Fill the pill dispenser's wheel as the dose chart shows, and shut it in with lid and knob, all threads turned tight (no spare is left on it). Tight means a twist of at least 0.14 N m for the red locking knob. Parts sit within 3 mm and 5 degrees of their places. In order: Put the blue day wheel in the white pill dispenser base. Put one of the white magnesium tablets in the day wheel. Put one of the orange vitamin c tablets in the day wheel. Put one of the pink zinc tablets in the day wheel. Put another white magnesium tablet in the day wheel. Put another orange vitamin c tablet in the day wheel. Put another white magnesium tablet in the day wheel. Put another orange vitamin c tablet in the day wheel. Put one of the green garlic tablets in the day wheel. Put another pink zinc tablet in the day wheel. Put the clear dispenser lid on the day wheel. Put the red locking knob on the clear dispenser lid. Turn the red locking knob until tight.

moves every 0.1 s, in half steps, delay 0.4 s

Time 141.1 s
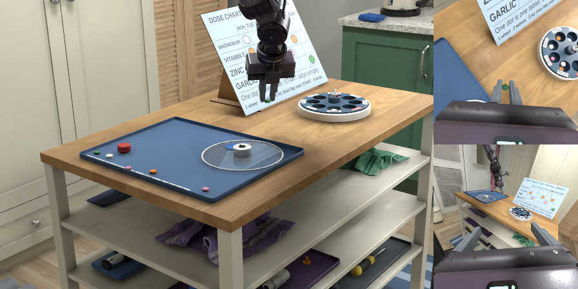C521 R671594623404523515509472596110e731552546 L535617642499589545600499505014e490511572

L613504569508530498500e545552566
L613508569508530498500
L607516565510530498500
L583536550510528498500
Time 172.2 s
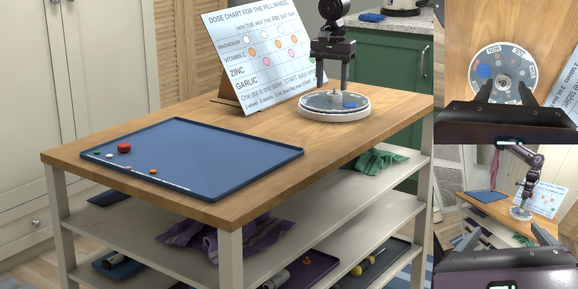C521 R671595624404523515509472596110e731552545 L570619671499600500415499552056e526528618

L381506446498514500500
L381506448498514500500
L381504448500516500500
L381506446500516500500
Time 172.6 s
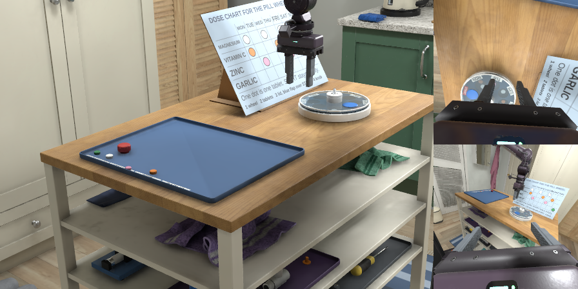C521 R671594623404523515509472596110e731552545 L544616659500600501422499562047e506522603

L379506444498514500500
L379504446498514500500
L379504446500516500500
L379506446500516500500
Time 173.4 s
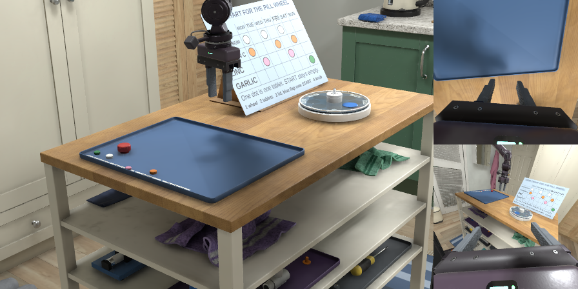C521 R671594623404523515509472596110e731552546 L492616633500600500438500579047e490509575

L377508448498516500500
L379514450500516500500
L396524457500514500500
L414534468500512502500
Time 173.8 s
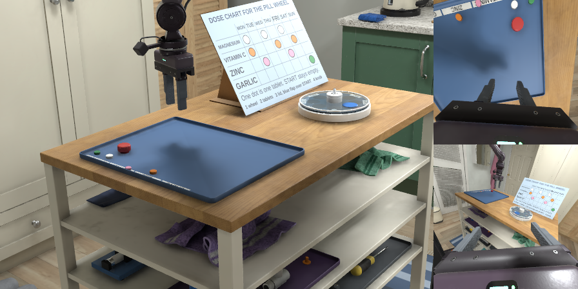C521 R671594623404523515509472596110e731552546 L466616621500600500448500585047e489506569

L443536481500508502500
L468532494500506502500
L482524501
L488518505
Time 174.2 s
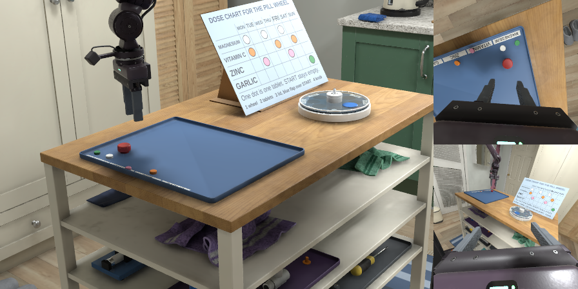C521 R671594623404523515509472596110e731552546 L445620610500600500457500590047e490511573

hold
L490510504
hold
hold
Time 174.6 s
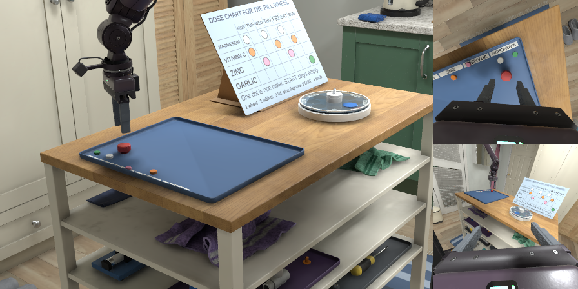C521 R671594623404523515509472596110e731552546 L442624609499600501460499592047e492515576

hold
L490522504498506498500
L490538504498510498500
L490552506498510500500
L488556507500508500500
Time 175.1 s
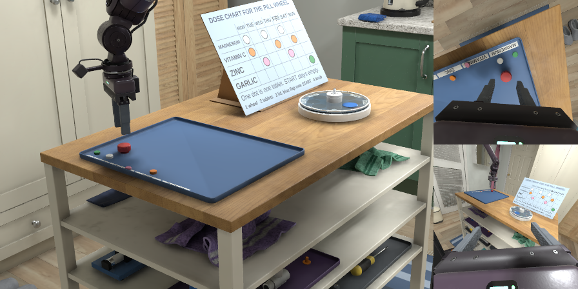C521 R671594623404523515509472596110e731552546 L442625609499600501460499592047e492515576

L488552505500506498500
L488540501
L490526500498500500500
L488516503
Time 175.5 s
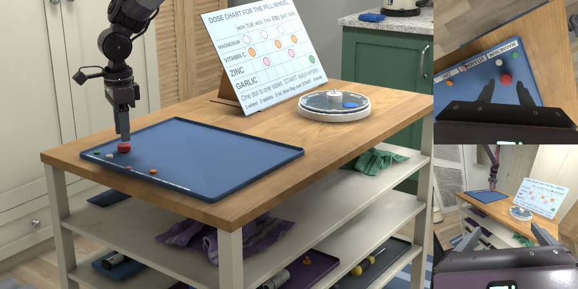C521 R671594623404523515509472596110e731552546 L442632609500600500466500594047e495523581

hold
hold
L488512505500500500478
hold
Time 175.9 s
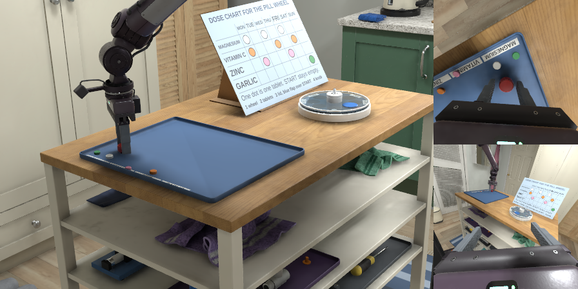C521 R671594623404523515509472596110e731552546 L442637609500600500468500595047e497527583

hold
hold
hold
hold
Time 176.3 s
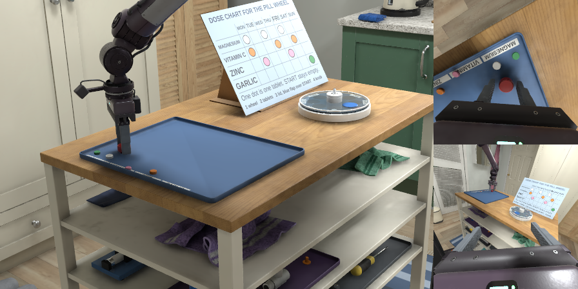C521 R671594623404523515509472596110e731552546 L442637609499600500468500595047e497527583

L490510502498498498493
L490510502498498498504
L488512505
hold
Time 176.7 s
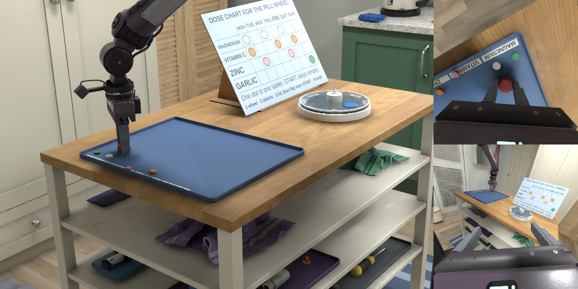C521 R671594623404523515509472596110e731552546 L442637609499600500468500595031e497527583

hold
hold
hold
hold
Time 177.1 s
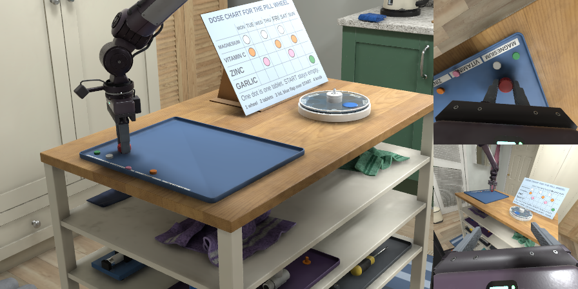C521 R671594623404523515509472596110e731552546 L442637609500600500467500594031e497527583

hold
L486512503
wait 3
L490490504500496500500
L494464506500488500500
L509436514500476498500
L531422525498466498500
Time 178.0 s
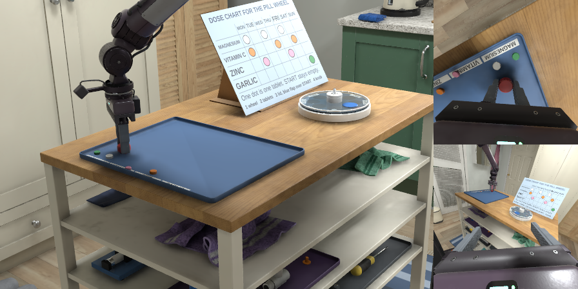C521 R671594623404523515509472596110e731552546 L442637609500600500467500595031e498528583

L564428539498456498500
L595450551498448498500
L611478559500446498500
L615498562500448498500
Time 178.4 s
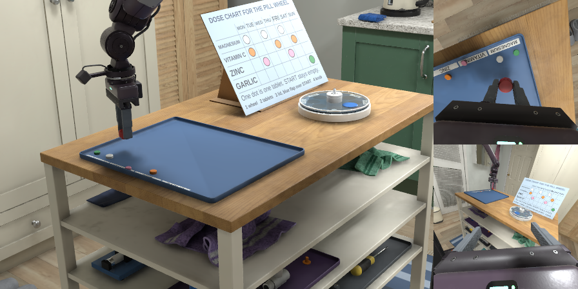C521 R671594623404523515509472596110e731552546 L445623611500600500452500588031e491513575

L617506562500450498500
L615506562498450498500
L615506562498450498500
L615506562500450500500
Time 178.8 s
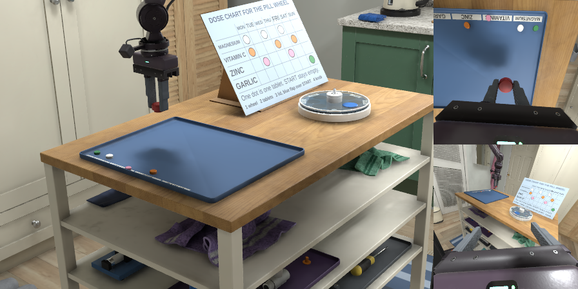C521 R671594623404523515509472596110e731552546 L469616622500600500422500562031e489506570

L617506562500450500500
L617504560500450498500e514522541
L615504562500450498500e518520547
L615504562500448500500
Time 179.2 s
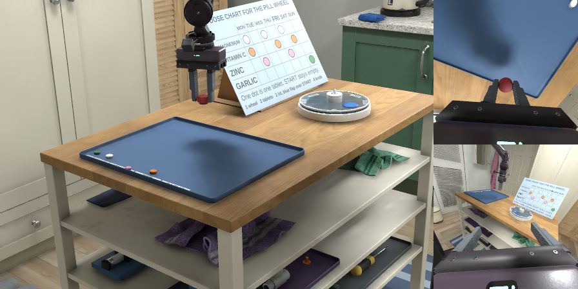C521 R671594623404523515509472596110e731552546 L492616634500600499406501533031e490509574

L615506560498450500500
L617506560498450500500
L617504560500450500500
L617502562500450500500
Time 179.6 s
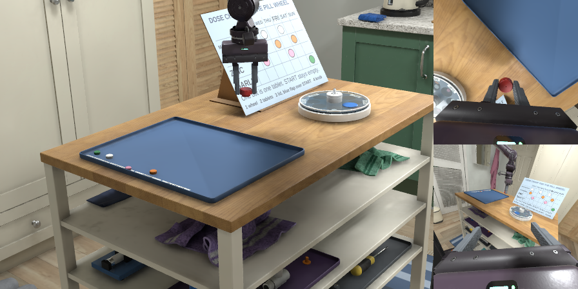C521 R671594623404523515509472596110e731552546 L522616648500600500400500490031e496518588

L615504560500450500500
L613506559500450500500e579522568
L599508553500456500500
L580510544500464500500
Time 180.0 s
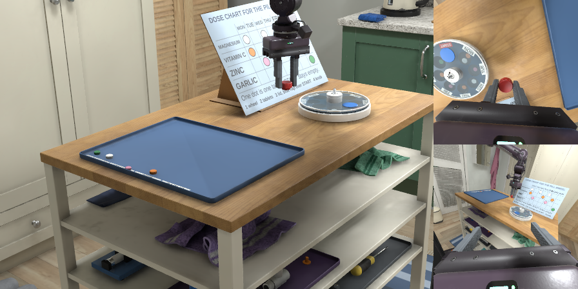C521 R671594623404523515509472596110e731552545 L548616661500600499411500454031e509527604

L556512531500474500500
L533510520500482498500e537522510
L515510511500490498500e522526499
L504512506500494500500e514518497
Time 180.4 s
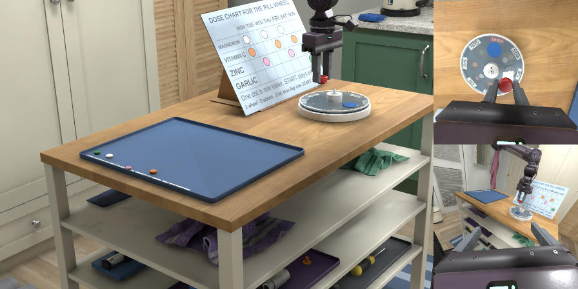C521 R671595624404523515509472596110e731552545 L570616672500600499431500428031e526531617

L502510506e508510500
hold
hold
hold
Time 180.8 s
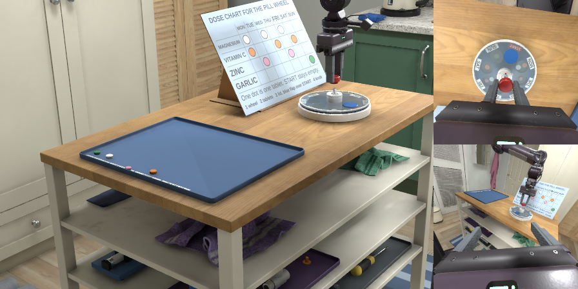C521 R671594623404523515509472596110e731552545 L575618674501600499438500421031e532535618

hold
L498514504
L500524504500500500500
L502526504
L500522504
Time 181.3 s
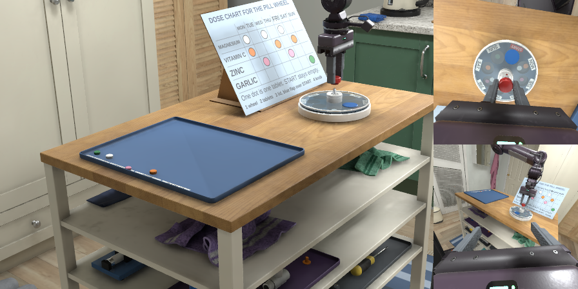C521 R671594623404523515509472596110e731552545 L576618674500600500439500421031e532536618

L500522504
L498520504
L498514502500500500500
hold
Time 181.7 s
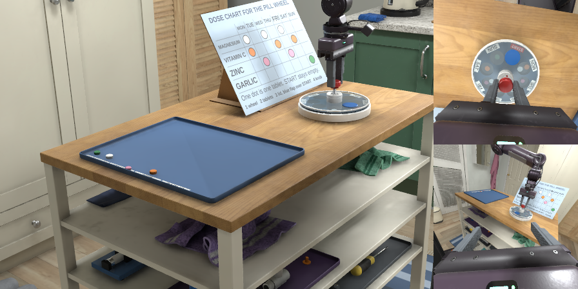C521 R671594623404523515509472596110e731552545 L576621674500600500439500421031e533537618

hold
L498510504500514500500
L498514506500534500500
L498514506500554500500
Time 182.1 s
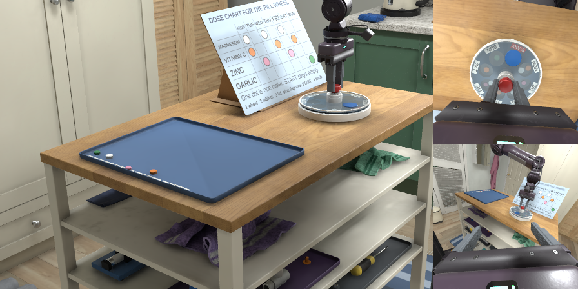C521 R671594623404523515509472596110e731552545 L576624674500600500439500421031e534538618

L498514506500570500500
L498514506500588500500
L498514506500602500500
L498512506500610500500
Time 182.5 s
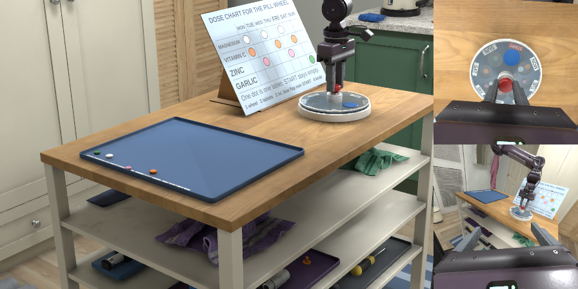C521 R671594623404523515509472596110e731552545 L576624674500600500426500433031e534537619

L498512506500610500500e498478510
L500512506500608500500e498476510
L500512506500610500500e498480508
L500512504500610500500e498480508
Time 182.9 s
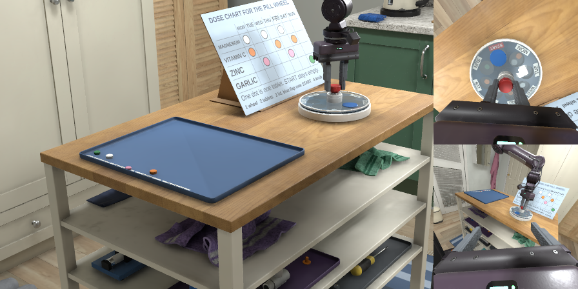C521 R671594623404523515509472596110e731552546 L576624674500600500400500495031e533534620

L500510504500610500500
L500510504500610500500
L500510504500610500500
L500510504500610500500
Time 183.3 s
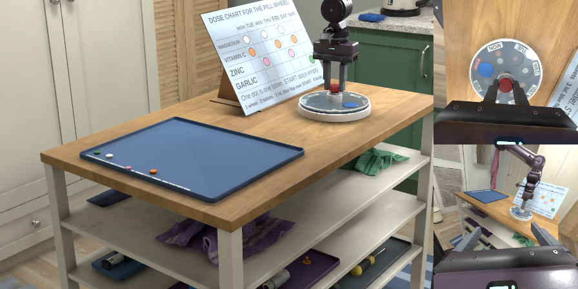C521 R671594623404523515509472596110e731552546 L576624674500600500429500570031e533529622

L500510504500610500500
L500510504500608500500
L500510504500608500500e505470512
L500510504500610500500
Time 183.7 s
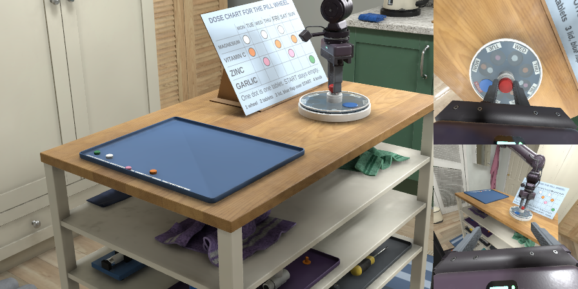C521 R671594623404523515509472596110e731552546 L576624674500600500492500600031e534526623

L500510504500610500500
L500510504500610500500
L500510504500610500500
L500510504500610500500
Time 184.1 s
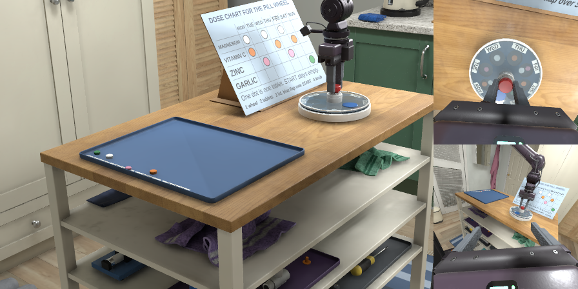C521 R671594623404523515509472596110e731552545 L576624674500600500567500574031e535521625

L500510504500610500500
L500510504500610500500e515464511
L500510504500610500500
L500510504500610500500e510478508
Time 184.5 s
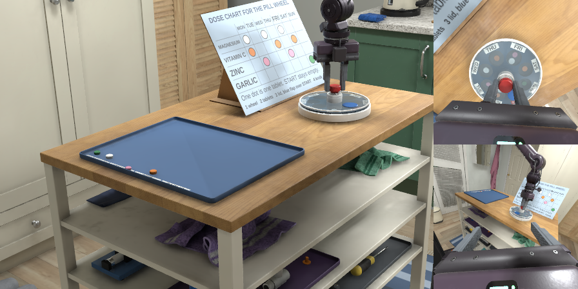C521 R671594623404523515509472596110e731552545 L576624674500600500600500491031e536515628

L498510504498606500500e504492502
L498508504498596500500e504492502
L498508504500582500500e504488504
L498508504500562500500e500496502
